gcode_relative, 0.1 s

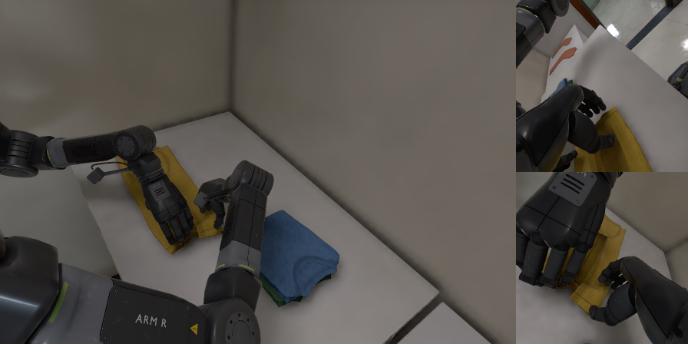R 447 -40 47, -8 6 -100, 17 98 4, 45, tips 15 16 124, 21 77 125, 4 77 125, -13 77 122, -27 79 110. L 343 -12 47, 13 -2 -99, 17 99 0, 46, tips 15 -16 124, 21 -77 126, 4 -77 125, -13 -77 122, -28 -79 110. Base. Camera 86 -498 682, 58 51 -64, 70 -71 8

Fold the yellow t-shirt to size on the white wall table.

T1 G91 G1 X0.1 Y0.3 Z-2.8
T2 G91 G1 X-0.5 Y0.3 Z-3.8
